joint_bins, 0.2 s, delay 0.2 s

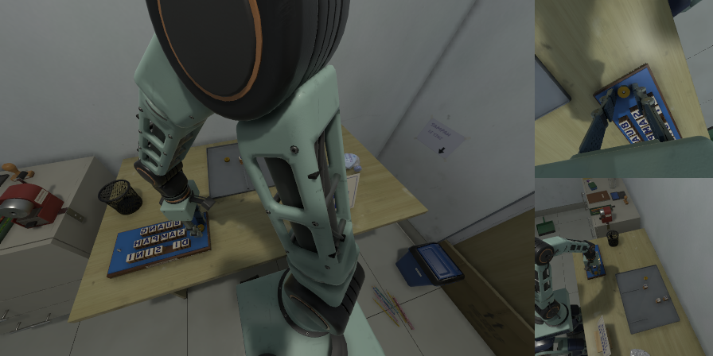R joints -35 16 8 124 -3 40 150, 311 257 56, 0 0 -100, -97 25 0, 37. Torso joints 221. Base. Camera -5 113 604, 63 -18 -76, -28 -96 0

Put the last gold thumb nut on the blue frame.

129 123 128 125 129 135 125 68 128 128 128 128
